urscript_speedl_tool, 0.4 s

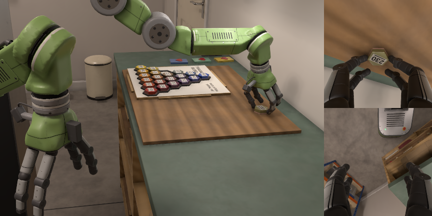R -176 407 578, 0 100 0, 45 0 89, 126, tips 18 -74 147, 18 74 147, -18 74 147, -18 -74 147. L 359 520 1226, 26 94 23, -67 0 75, 45, tips 18 30 146, 18 -31 147, -18 -26 145, -18 25 146. Base. Camera 554, 1 40 92, 100 -2 0

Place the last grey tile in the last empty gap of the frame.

speedl(in_tool([0.000, 0.000, 0.000, 0.00, 0.00, 0.00]), a=5) # right
rq_move(0) # right
set_thumb([0.000, 0.000, 0.000]) # right
set_index([0.000, 0.000, 0.000]) # right
set_middle([0.000, 0.000, 0.000]) # right
set_ring([0.000, 0.000, 0.000]) # right
speedl(in_tool([-0.022, 0.021, -0.060, 0.00, 0.00, 0.00]), a=5) # left
rq_move(195) # left
set_thumb([0.000, 0.000, 0.000]) # left
set_index([0.000, 0.000, 0.000]) # left
set_middle([0.000, 0.000, 0.000]) # left
set_ring([0.000, 0.000, 0.000]) # left
set_base([0.000, 0.000, 0.000])
